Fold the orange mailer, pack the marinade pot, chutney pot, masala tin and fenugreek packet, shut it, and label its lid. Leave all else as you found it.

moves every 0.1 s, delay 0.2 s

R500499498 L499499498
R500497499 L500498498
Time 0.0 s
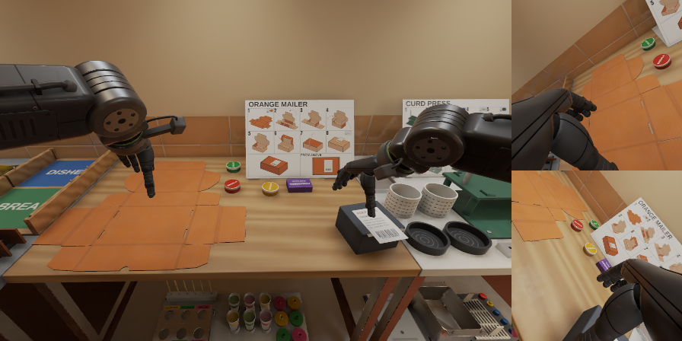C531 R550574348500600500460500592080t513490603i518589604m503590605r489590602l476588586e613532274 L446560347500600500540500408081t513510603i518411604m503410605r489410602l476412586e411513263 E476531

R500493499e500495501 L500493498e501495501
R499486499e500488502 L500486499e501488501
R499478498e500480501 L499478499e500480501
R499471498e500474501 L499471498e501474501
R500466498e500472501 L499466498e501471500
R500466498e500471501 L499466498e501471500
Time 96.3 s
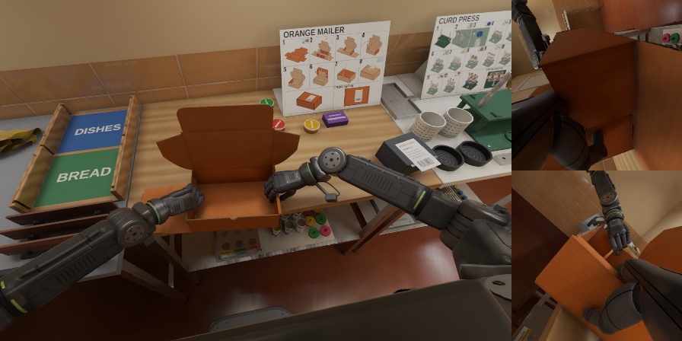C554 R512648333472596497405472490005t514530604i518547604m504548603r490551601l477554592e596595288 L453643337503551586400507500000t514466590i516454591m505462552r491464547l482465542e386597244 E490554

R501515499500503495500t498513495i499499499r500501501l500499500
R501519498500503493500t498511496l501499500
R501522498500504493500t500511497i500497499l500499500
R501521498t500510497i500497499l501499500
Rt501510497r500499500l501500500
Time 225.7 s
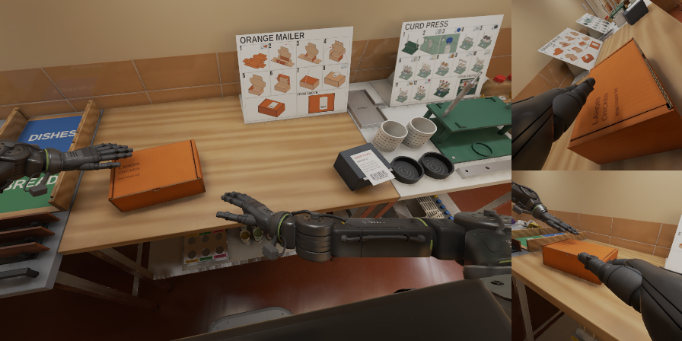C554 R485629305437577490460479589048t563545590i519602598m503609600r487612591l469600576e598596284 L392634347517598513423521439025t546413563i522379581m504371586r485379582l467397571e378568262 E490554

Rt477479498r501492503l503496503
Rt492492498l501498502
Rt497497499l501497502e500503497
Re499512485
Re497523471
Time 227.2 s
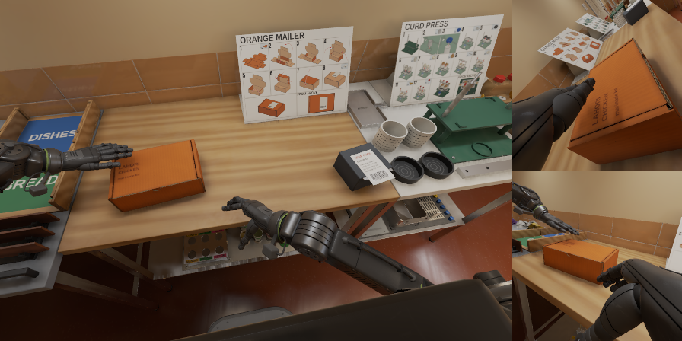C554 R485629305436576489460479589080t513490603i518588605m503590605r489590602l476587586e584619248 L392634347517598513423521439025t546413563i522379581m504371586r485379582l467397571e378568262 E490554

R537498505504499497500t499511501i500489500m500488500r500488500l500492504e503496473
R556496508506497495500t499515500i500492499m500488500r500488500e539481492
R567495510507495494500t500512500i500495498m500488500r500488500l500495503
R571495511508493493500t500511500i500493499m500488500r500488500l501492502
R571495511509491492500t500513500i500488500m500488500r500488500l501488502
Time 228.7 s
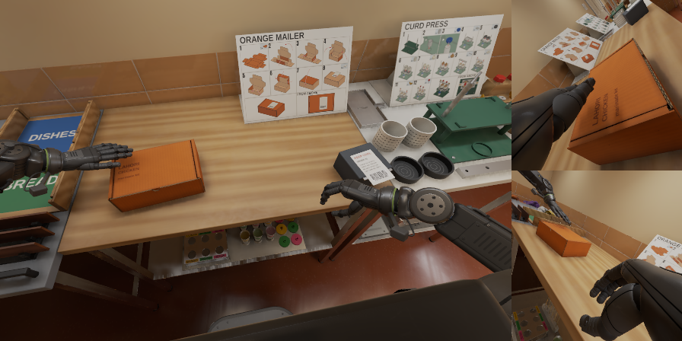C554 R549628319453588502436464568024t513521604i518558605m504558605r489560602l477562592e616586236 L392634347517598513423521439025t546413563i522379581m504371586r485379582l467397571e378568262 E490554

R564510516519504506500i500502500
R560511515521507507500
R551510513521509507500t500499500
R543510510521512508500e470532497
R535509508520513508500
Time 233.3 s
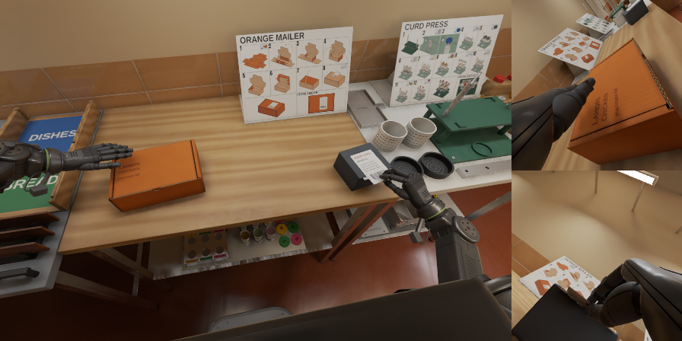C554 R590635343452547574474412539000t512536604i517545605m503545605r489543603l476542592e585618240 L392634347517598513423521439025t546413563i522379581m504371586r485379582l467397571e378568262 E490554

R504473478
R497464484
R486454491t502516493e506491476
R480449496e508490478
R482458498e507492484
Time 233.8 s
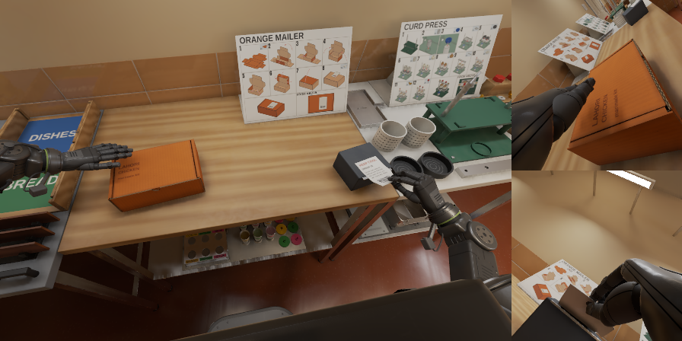C554 R591627337452547574474412540000t512537603i517545605m503544605r490538601l476542592e586615232 L392634347517598513423521439025t546413563i522379581m504371586r485379582l467397571e378568263 E490554

Re504496491
R495488498
hold
hold
hold
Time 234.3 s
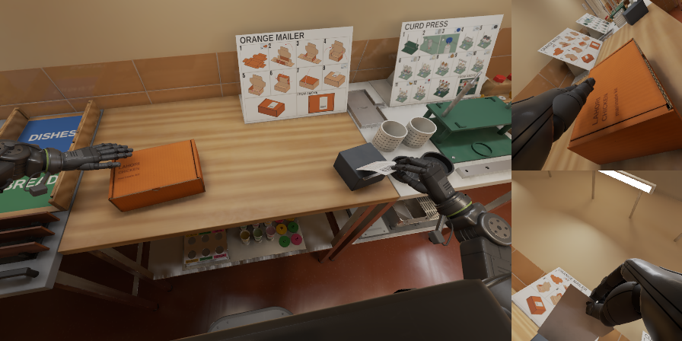C554 R586615336452547574474412540000t512537604i517545605m503544605r490538601l476542592e588613228 L392634347517598513423521439025t546413563i522379581m504371586r485379582l467397571e378568262 E490554

R479498501499499503500
R457497502497498505500
R438496503495497507500e489503493
R431496504494496508500e491503495
R428495504494496509500t501515493i500487494e493502498
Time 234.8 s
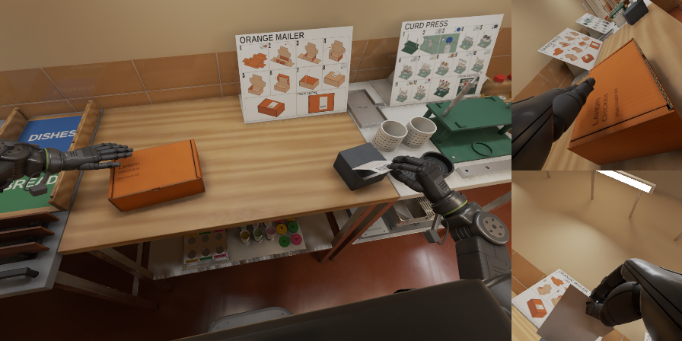C554 R579614337450547573476412541000t512537604i517545605m503544605r490538601l476542592e585614227 L392634347517598513423521439025t546413563i522379581m504371586r485379582l467397571e378568262 E490554

R428495504494496509500e494504502
R427495504494496509500e495504505
R427495504494496508500e497505510
R427495504495496508500i498489495m501494497e498505515
R427496504495497507500
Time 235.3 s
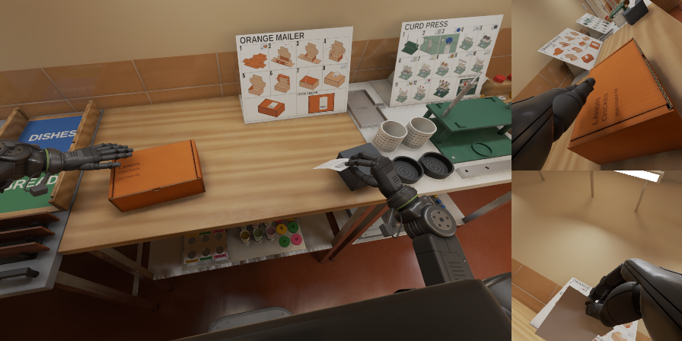C554 R551613339442547566484413547000t512536604i519544605m503545605r490538601l476542592e583616227 L392634347517598513423521439025t546413563i522379581m504371586r485379582l467397571e378568262 E490554

R427496504496498506500
R427496504497498504500
R427495505498499503500
R427495506499499502500e522493563
R428496505500500501500e516493571
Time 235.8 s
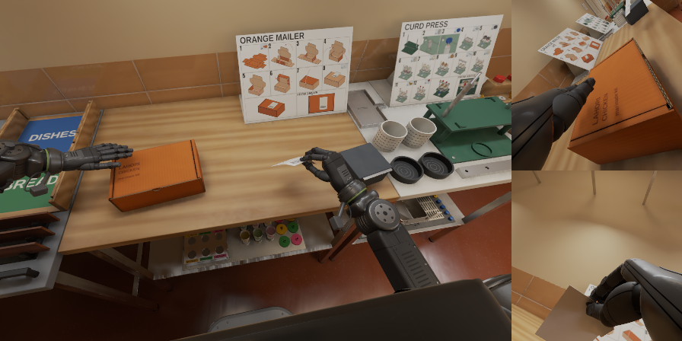C554 R523612341436546561489415552000t512536604i517544605m503545605r490538601l476542592e584617237 L392634347517598513423521439025t546413563i522379581m504371586r485379582l467397571e378568262 E490554

R429498505500501499500e498498568
R429500506501502498500
R429500506501503496500
R427499507502504495500
R426498507503504494500
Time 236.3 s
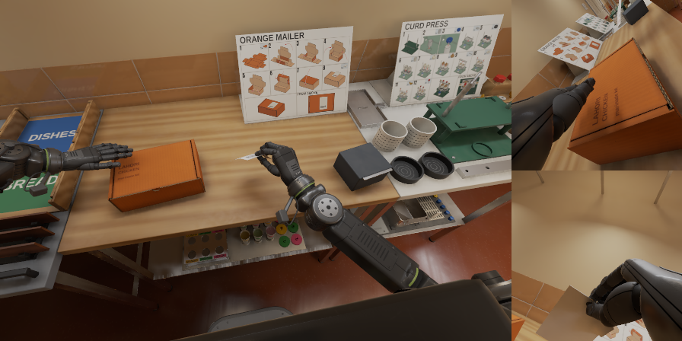C554 R495610344436545562491415552000t512536604i517544605m503545605r490538601l476542592e582618260 L392634347517598513423521439025t546413563i522379581m504371586r485379582l467397571e378568262 E490554

R426498508504505493500
R426498508505505492500e429508526
R426498508505505491500e426504521
R425498508506506491500
R425498508506506491500
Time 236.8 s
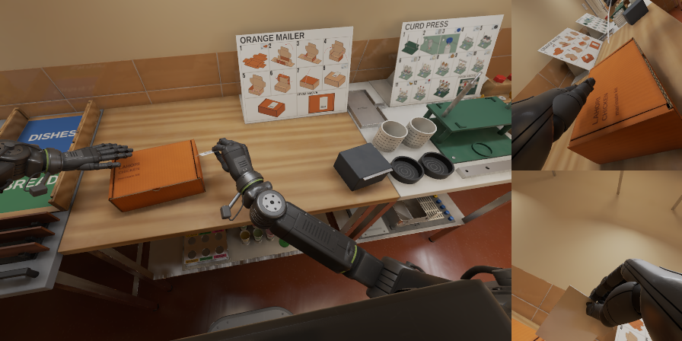C554 R468610348444547568488414549000t512536604i517544605m503545605r490538601l476542592e558622272 L392634347517598513423521439025t546413563i522379581m504371586r485379582l467397571e378568261 E490554

R425498508506506491500e426485522
R425497508505506491500e431475532
R429497507505506491500e437467538
R449497505504504493500e454471531
R471497503
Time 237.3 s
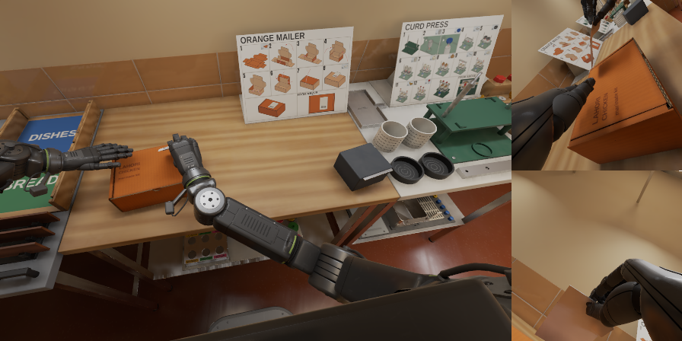C554 R439610352455547576482412544000t512536604i517544605m503545605r490538601l476542592e531617281 L393634347517598513423521439025t546413563i522379581m504371586r485379582l467397571e378568262 E490554

hold
hold
hold
hold
hold
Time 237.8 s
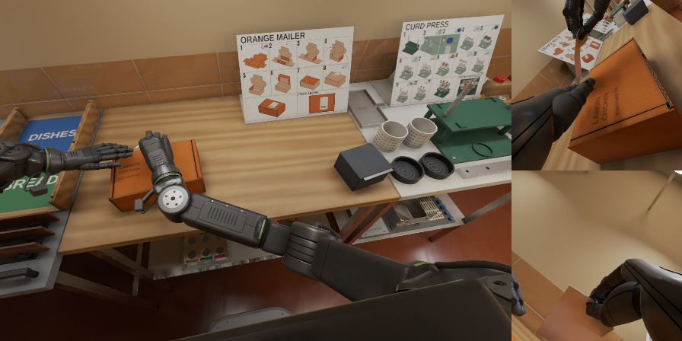C554 R429609353460547578478412542000t512536604i517544605m503545605r490538601l476542592e525612285 L393634347517598513423521439025t546413563i522379581m504371586r485379582l467397571e378568261 E490554

hold
hold
R503499499
hold
hold
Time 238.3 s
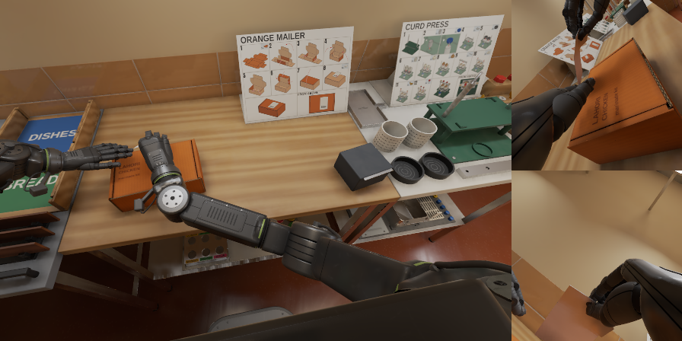C554 R429610353459547578478412542000t512536604i517544605m503545605r490538601l476542592e525612285 L393634347517598513423521439025t546413563i522379581m504371586r485379582l467397571e378568261 E490554

hold
hold
R501509499e499497504
R501519497e501495507
R503528492e503496508
R505530487e505497507
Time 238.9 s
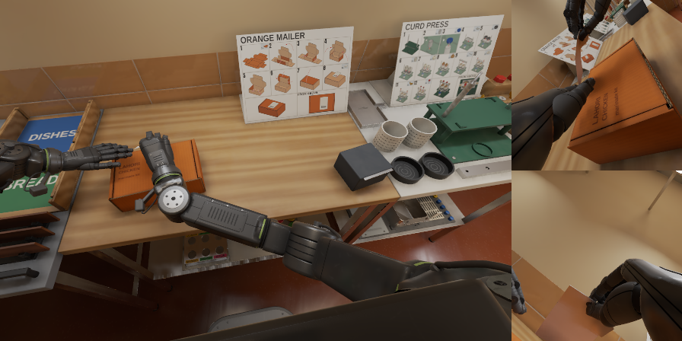C554 R429612353459547578478412542000t512536604i517544605m503545605r490538601l476542592e526612286 L393634347517598513423521439025t546413563i522379581m504371586r485379582l467397571e378568261 E490554

R506531482e506499505 L502499500
R507530480e505499504 L503499501
R507529481e504499504 L506501505
R506526483e502498504 L509502508
R505518488t501514494i500488495m501493497e500498504 L509502508
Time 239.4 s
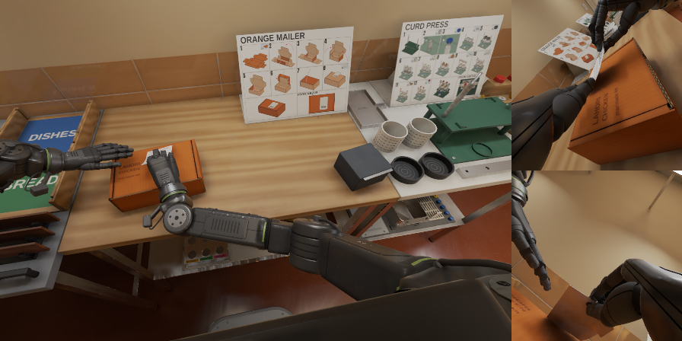C554 R431624347459547579479412542000t512536604i517544605m503545605r490538601l476542592e528611288 L393634347517598513423521439025t546413563i522379581m504371586r485379582l467397571e379568262 E490554

hold
R502503497
hold
hold
hold
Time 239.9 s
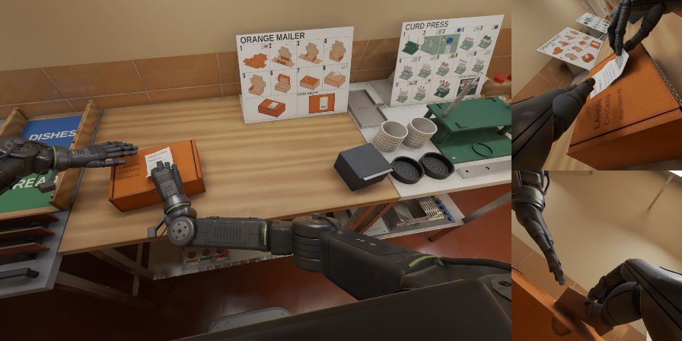C554 R432628344460547578478412542000t513536604i520543605m503545605r490538601l476542592e528611289 L395635349517598513423521439025t546413563i522379581m504371586r485379582l467397571e380569264 E490554

R500493502500504500500e493495503
R498488504500507500500e488492506
R497490504500509500500e483492503 L504500499
R498496501500509500500e482494498 L508501500
R500503498500507500500 L513501501
